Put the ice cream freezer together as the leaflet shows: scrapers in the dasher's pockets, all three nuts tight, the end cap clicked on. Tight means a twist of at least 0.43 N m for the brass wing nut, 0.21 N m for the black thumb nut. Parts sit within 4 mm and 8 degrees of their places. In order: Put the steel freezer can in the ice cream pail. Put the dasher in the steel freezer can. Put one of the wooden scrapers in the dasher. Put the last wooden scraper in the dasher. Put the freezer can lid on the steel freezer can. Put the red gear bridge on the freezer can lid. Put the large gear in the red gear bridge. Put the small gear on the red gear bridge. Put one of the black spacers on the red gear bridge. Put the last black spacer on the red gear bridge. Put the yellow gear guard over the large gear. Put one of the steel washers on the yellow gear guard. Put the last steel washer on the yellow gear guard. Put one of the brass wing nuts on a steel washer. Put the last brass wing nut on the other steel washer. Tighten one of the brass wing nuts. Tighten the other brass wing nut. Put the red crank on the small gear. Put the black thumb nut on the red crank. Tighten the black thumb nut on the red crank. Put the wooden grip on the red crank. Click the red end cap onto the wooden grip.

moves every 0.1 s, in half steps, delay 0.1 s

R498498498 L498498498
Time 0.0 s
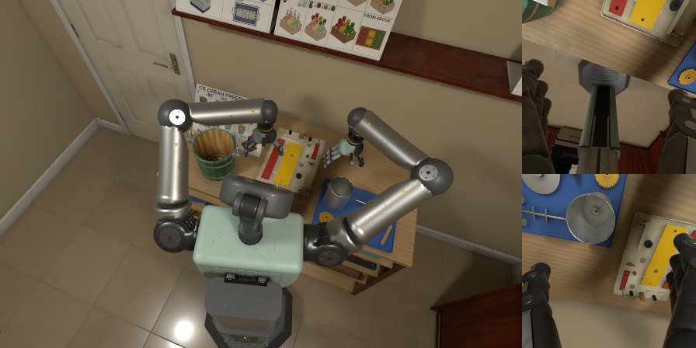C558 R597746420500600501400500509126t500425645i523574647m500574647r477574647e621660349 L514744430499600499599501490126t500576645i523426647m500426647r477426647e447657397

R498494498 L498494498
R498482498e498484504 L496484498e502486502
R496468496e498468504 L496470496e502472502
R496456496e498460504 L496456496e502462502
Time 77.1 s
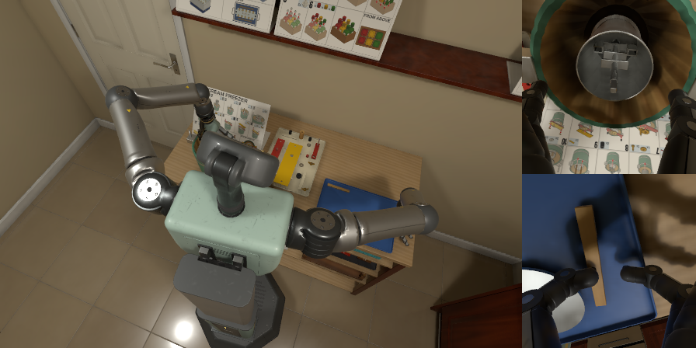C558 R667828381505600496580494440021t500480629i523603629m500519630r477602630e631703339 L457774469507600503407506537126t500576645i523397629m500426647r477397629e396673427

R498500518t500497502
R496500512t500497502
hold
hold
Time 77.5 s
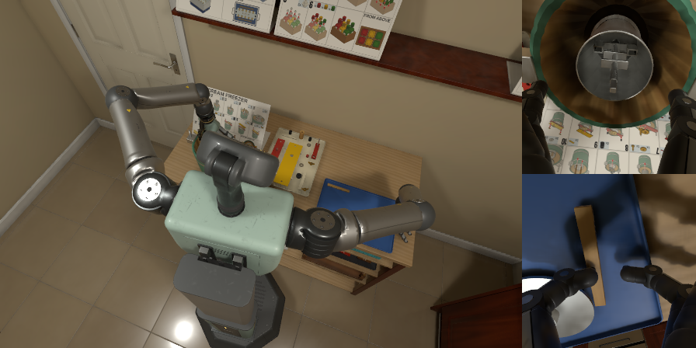C558 R667828384505600496580494440021t500480629i523603629m500519630r477602630e631704342 L457774469507600503407506537126t500576645i523397629m500426647r477397629e396673427

Rt500497502
R498496500
R494486506
R490476514
R490478514t500500499
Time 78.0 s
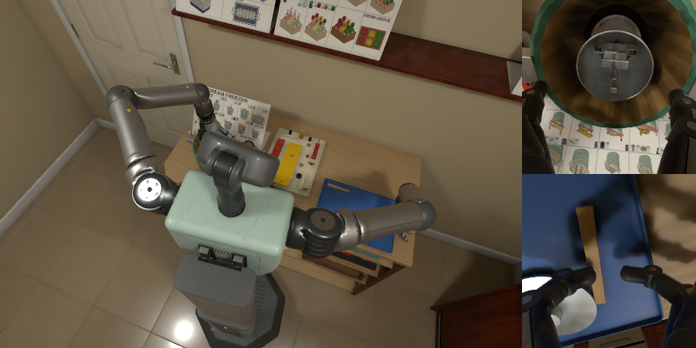C558 R666826385505600496580494440024t500477630i523603629m500519630r477602630e631703342 L457774469507600503407506537126t500576645i523397629m500426647r477397629e396673427

R492486510t500502499
hold
hold
Rt500501499
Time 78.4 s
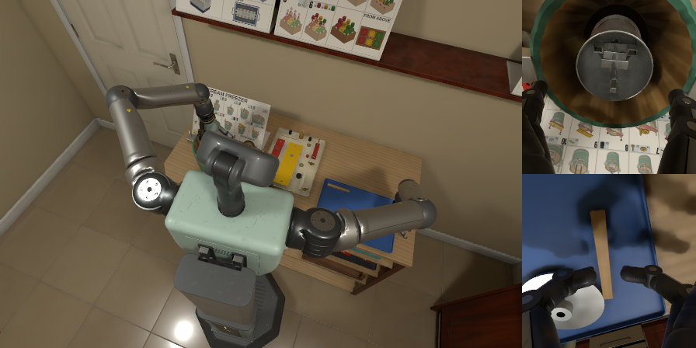C558 R665825387505600496580494440022t500479629i523603629m500519630r477602630e631702342 L457774469507600503407506537126t500576645i523397629m500426647r477397629e396673427

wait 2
R498498502
R498502504
R498504506
R498506506
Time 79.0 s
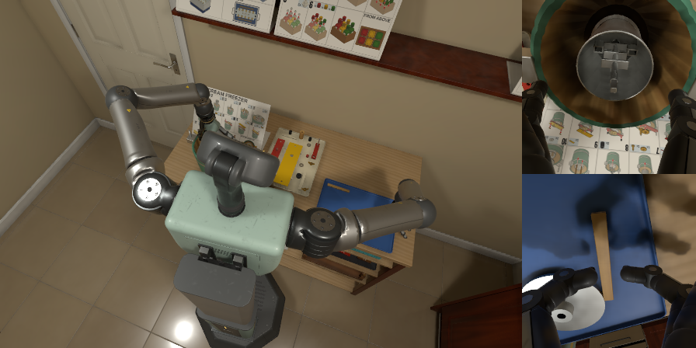C558 R666825388505600496580494440022t500480629i523603629m500519630r477602630e630703344 L457774469507600503407506537126t500576645i523397629m500426647r477397629e396673427

R498506504
R498506502
R498506500
R496506500
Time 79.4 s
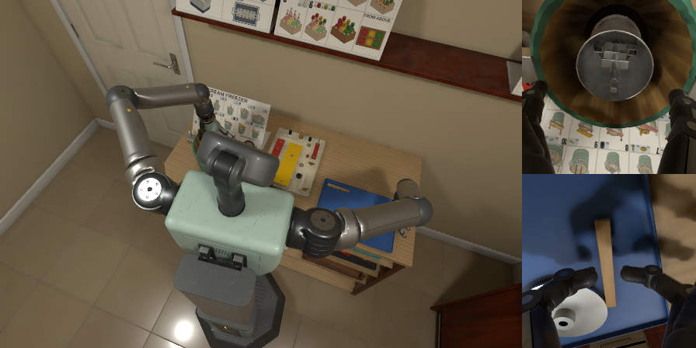C558 R666827389505600496580494440022t500480629i523603629m500519630r477602630e630705346 L457774469507600503407506537126t500576645i523397629m500426647r477397629e396673427

R496506500
R498508498
R498508498
R498508498
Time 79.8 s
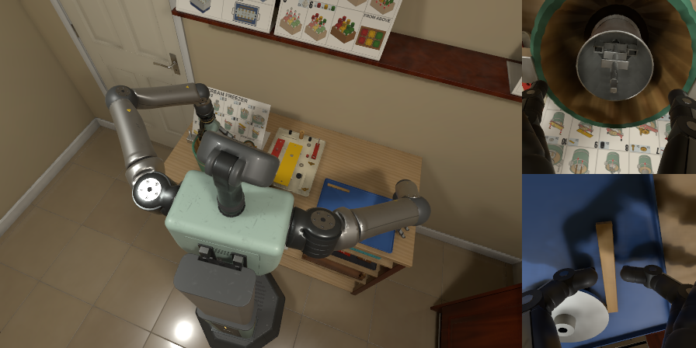C558 R666829389505600496580494440022t500480629i523603629m500519630r477602630e629706347 L457774469507600503407506537126t500576645i523397629m500426647r477397629e396673427

R498506498
R498506498
R498496498
Rt500499502
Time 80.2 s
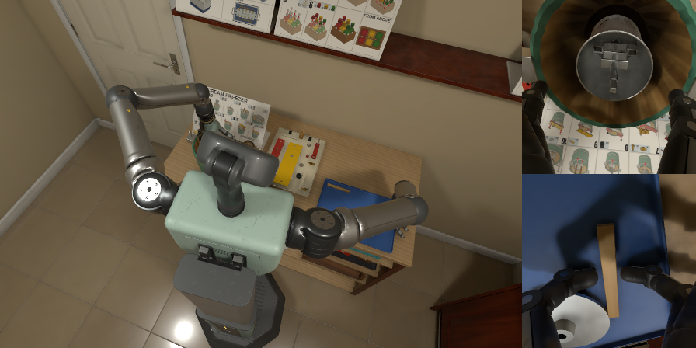C558 R665831389505600496580494440021t500480628i523603629m500519630r477602630e629707347 L457774469507600503407506537126t500576645i523397629m500426647r477397629e396673427

Rt500499501
hold
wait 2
Rt500503500m500497500
Rt500505500m500495500
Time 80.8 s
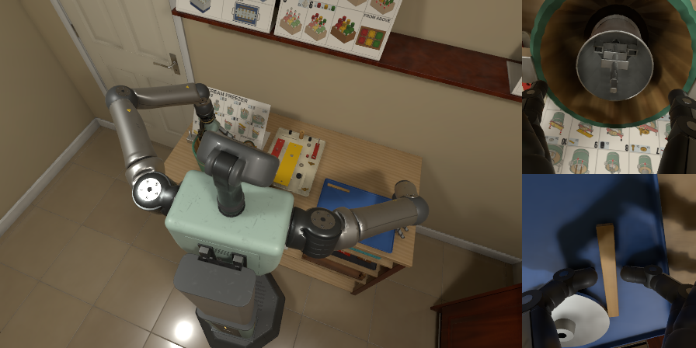C558 R666830389505600496580494440022t500479629i523603629m500519630r477602630e629707347 L457774469507600503407506537126t500576645i523397629m500426647r477397629e396673427

hold
Rt500504500m500495500
Rt500503500m500495500
Rt500503500
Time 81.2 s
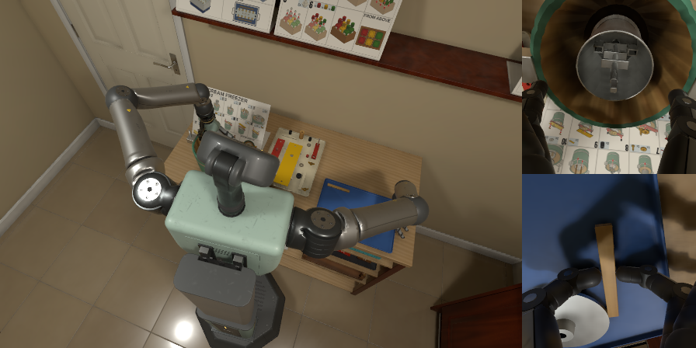C558 R666830389505600496580494440012t500484629i523603629m500514631r477602630e629707347 L457774469507600503407506537126t500576645i523397629m500426647r477397629e396673427

R498498498t500499500m500498499r500500499
R498500498t500500499i500497503m500498498r500498502
Rt500502499i500495504m500496498r500497503
Rt500502499i500495504r500498502
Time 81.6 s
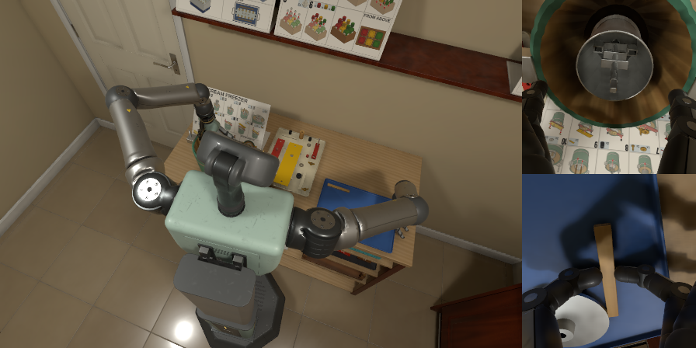C558 R666830389505600496580494440011t500484629i523602630m500513630r477599632e629707347 L457774469507600503407506537126t500576645i523397629m500426647r477397629e396673427

R498500498i500496503r500498502
Ri500495504
Ri500494504r500498501
hold
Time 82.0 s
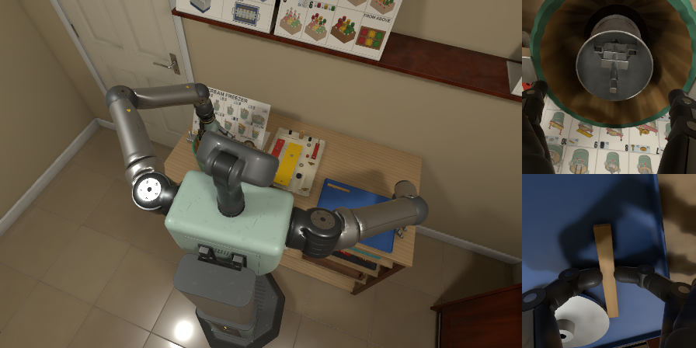C558 R666830389505600496580494440010t500485628i523594636m500512630r477596635e629707347 L457774469507600503407506537126t500576645i523397629m500426647r477397629e396673427

Rr500499501
R498500498i500499501r500496503
hold
Rr500499501
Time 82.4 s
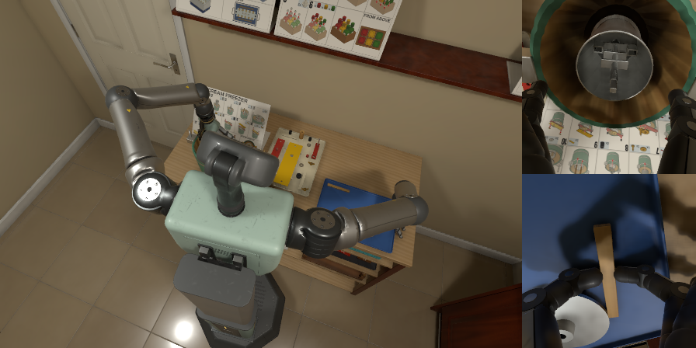C558 R666830389505600496580494440010t500485628i523592638m500512630r477594636e629707347 L457774469507600503407506537126t500576645i523397629m500426647r477397629e396673427

Rr500499500
hold
Rr500501499
Rr500499501
hold
R494490500500502502500 L502492498500502498500t500496500m500503500
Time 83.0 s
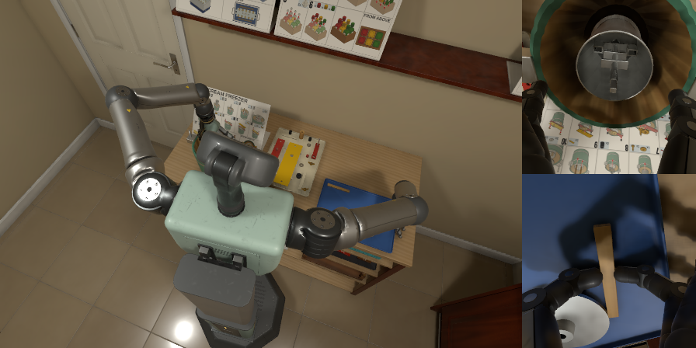C558 R666830389505600496580494440010t500485628i523591638m500512630r477593637e629707347 L457774469507600503407506537126t500576645i523397629m500426647r477397629e396673427

R482464506498506504500 L512478496502506494500t500492500m500506500
R466442516496514508500 L522466494504510490500t500490500m500509500
R444434527492524514500m500497499r500501499 L528464490504512488500t500489500m500510500
R426436533490530518500t500501500 L534468488504514488500t500490500m500511500
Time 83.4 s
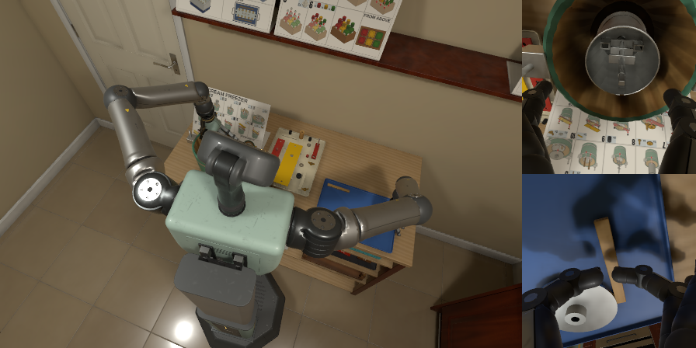C558 R660822392499600494575496434006t500486628i523591638m500509630r477591638e630702347 L461769468512599504410510542116t500567645i523397629m500434647r477397629e393671426

R420444537490530520500t500500501i500511491m500501501r500512491 L542474487504514486500t500492500m500511500
R444464527494520514500m500501501 L532484492502510490500t500494500m500511500
Rt500502500i500507495m500498500r500506495 Lt500494500m500511500
Rt500502500i500505496m500501500r500503497 L500498496t500494500m500511500
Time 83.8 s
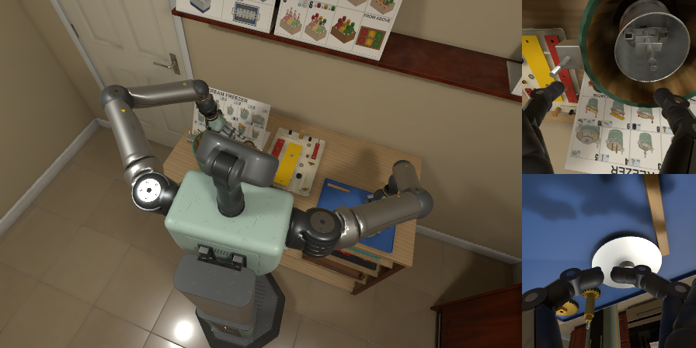C558 R647813398487599490563500422006t500486629i523600631m500509630r477600631e629699350 L468765467520598504415515550094t500558645i523397629m500447647r477397629e393671426

R498498496500500500500i500501499m500499499r500502498 L498498496t500493500m500511500
Rt500502500i500501499m500501501r500503498 Lt500492500m500511500
Rm500501501 Lt500491500m500511500
Ri500503497r500504497 Lt500491500m500512500
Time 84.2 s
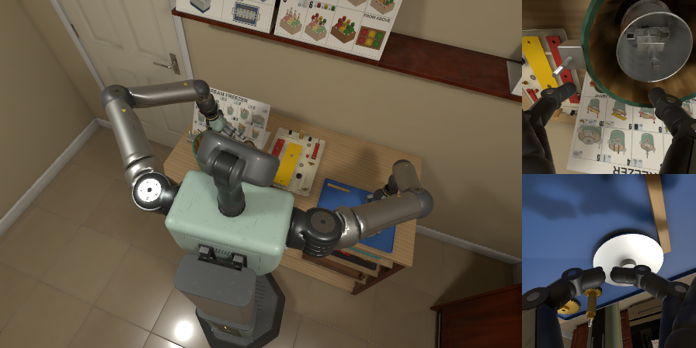C558 R648813398487599490562500422004t500488629i523600631m500509630r477600632e629699350 L468764466520598504415515550074t500551645i523397629m500460647r477397629e393671426

Lt500491500m500512500
Lt500491500m500512500
Lt500492499m500507499
Lt500491499m500506499
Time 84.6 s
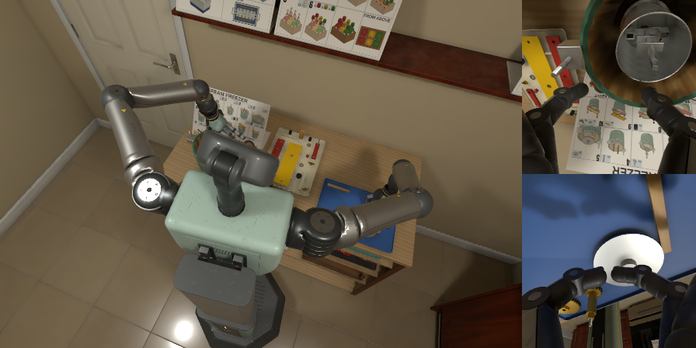C558 R647813398487599490562500422003t500489629i523600631m500510631r477602630e629699350 L468765467520598504415516550051t500542645i523397629m500473647r477397629e393671426

L498498498t500490500m500505500
Lt500488500
Lt500488500m500502500
Lt500498500m500504499
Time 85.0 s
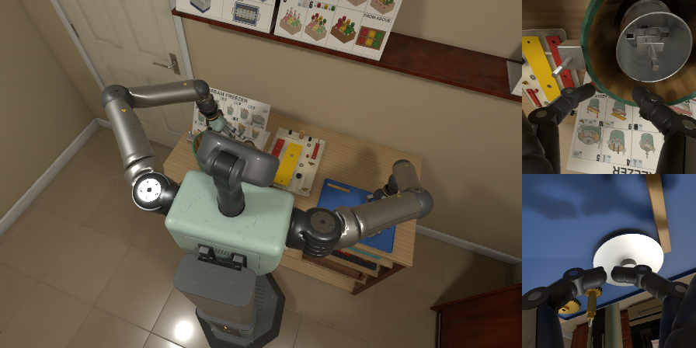C558 R647813398487599490562500422003t500489629i523600631m500510631r477601630e629699350 L468764466520598504415516550035t500531645i523397629m500479647r477397629e393671426

Lt500495499i500502502m500511497r500502502
R504500498502496498500t500497500m500503500 Lt500498500i500501500m500499500r500501500
R518508492502488494500t500494500m500506500 Lm500498501
R534518484504480490500t500491500m500509500 Lt500497500i500499499m500494501r500499499
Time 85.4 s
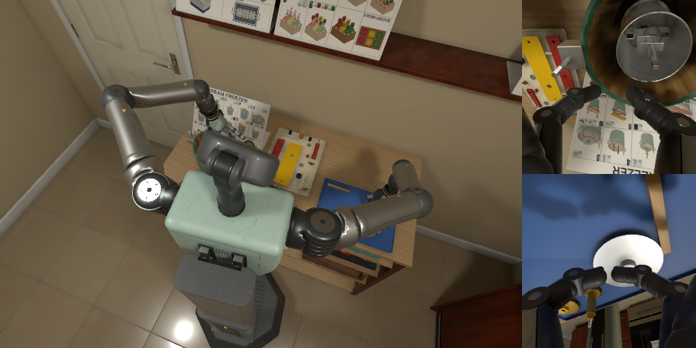C558 R649813398488599490564500423006t500488629i523600631m500511631r477601630e629700349 L468764467520598504415516550025t500526645i523399631m500483646r477399631e393671426

R548526481506472486500 Lt500497500i500496496r500496496
R556528479508468484500 Li500496496r500496496
R554528479508468484500 Li500496496r500496496
R544522481508474488500 Li500498498
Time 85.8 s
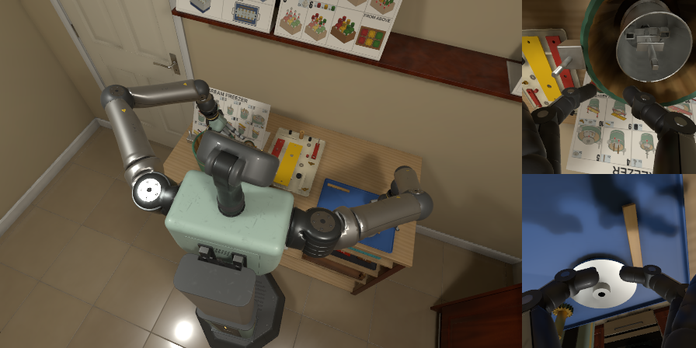C558 R660820394500600493579495439021t500480628i523600631m500519631r477601630e630701347 L468764467520598504415516550027t500524645i523400632m500479646r477401632e393671426

R528514488506482492500
R514506494504490496500
hold
hold
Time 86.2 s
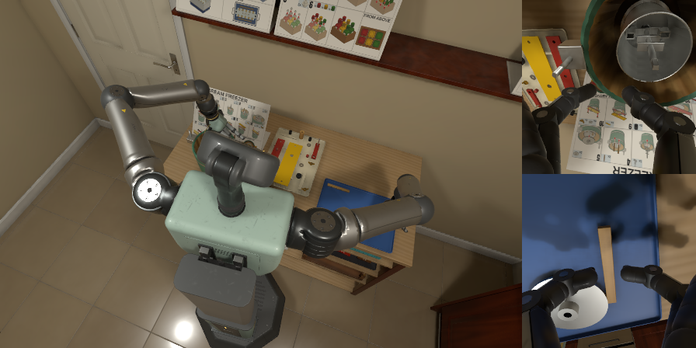C558 R666823392506600497586494449022t500479628i523600631m500519631r477601630e630702346 L468764466520598504415516550027t500523645i523401632m500479646r477401632e393671426

hold
Li500497498
R498496496
Li500496496
hold
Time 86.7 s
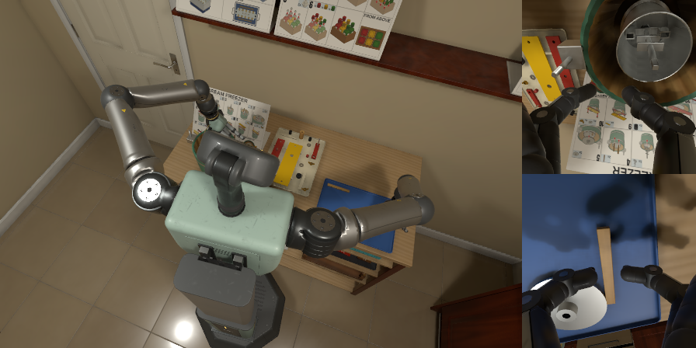C558 R666823392506600497585494448022t500479628i523600631m500519631r477601630e630702345 L468764466520598504415516550027t500523645i523400631m500479646r477401632e393671426

Li500498498
hold
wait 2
R496502496
R494506494
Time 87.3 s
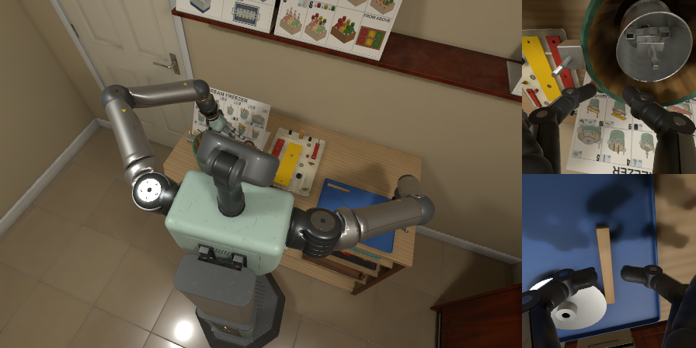C558 R666823392506600497585494448022t500479628i523600631m500519631r477601630e630702345 L468764466520598504415516550027t500523645i523397629m500479646r477401632e393671426

R496508496
R498508498
R498508498
R498508498500498498500
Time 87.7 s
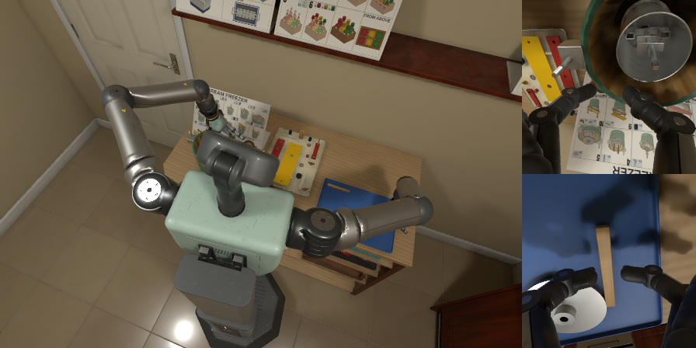C558 R666825391506600497585494448022t500479628i523600631m500519631r477601630e630704346 L468764466520598504415516550027t500523645i523397629m500479646r477401632e393671426

R496510498
R496508498500500500500
R498508498
R498508500
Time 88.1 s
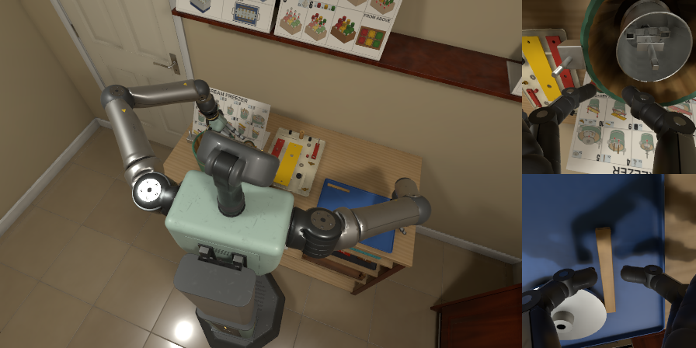C558 R666828391506600497586493449022t500479628i523600631m500519631r477601630e629705347 L468764466520598504415516550027t500523645i523397629m500479646r477401632e393671426

R498508498
R498508498
R498508498
R498508498
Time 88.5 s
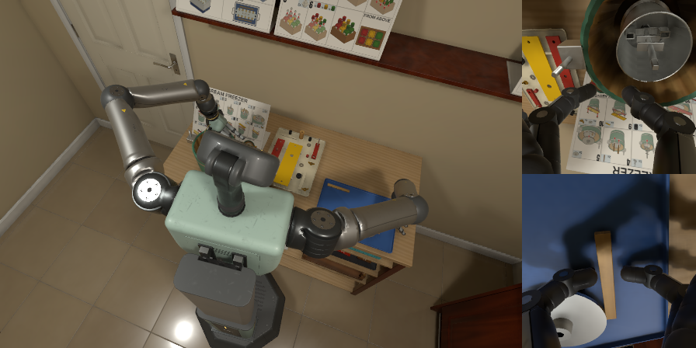C558 R666830391506600497586493449022t500480628i523600631m500519631r477601630e628707348 L468764466520598504415516550027t500523645i523397629m500479646r477401632e393671426

R498496498
Rt500499502
hold
hold
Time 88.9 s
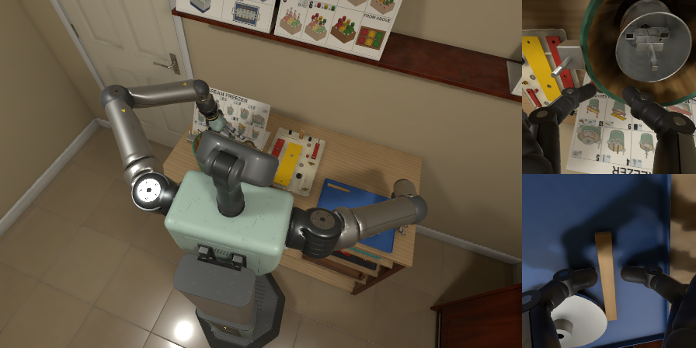C558 R666830391506600497586493449022t500479628i523600631m500519631r477601630e628707348 L468764467520598504415516550027t500523645i523397629m500479646r477401632e393671426

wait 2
Rt500502500i500502498m500498500
Rt500505500m500495500
hold
Rt500504500m500495500
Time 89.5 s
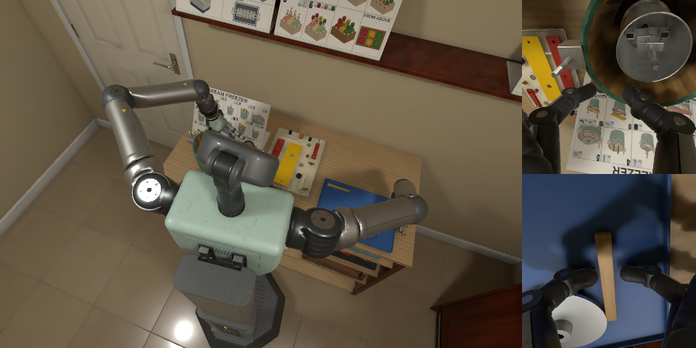C558 R666830391506600497586493449017t500482629i523600632m500516631r477601630e628707348 L468764466520598504415516550027t500523645i523397629m500479646r477401632e393671426

Rt500503500i500503497m500495500
Rt500503500m500495500
Rt500499500m500499499
R498500498t500500499i500502499m500497498r500499500
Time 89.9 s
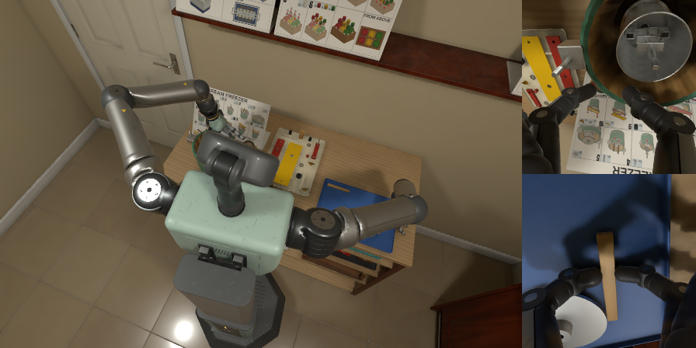C558 R666830391506600497586493449011t500484629i523599632m500513631r477601630e628707348 L468764466520598504415516550027t500523645i523397629m500479646r477401632e393671426

Ri500499500r500498502
Rt500502499i500498501m500496498r500497503
Ri500496503r500498501
R498500498i500495504r500498501
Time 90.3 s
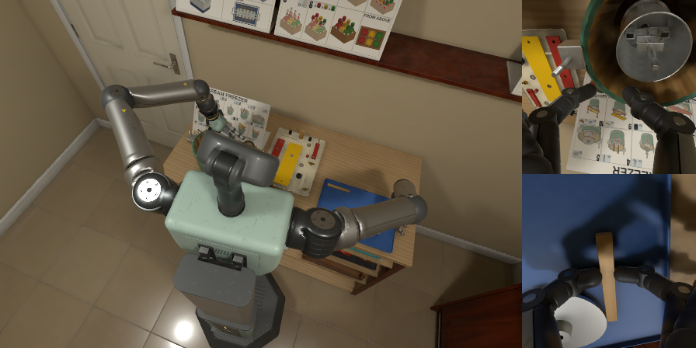C558 R666830391506600497586493449010t500484628i523597633m500512630r477597634e628707348 L468764466520598504415516550027t500523645i523397629m500479646r477401632e393671426

Rm500497499r500498501
Ri500495503r500495503
hold
R498500498
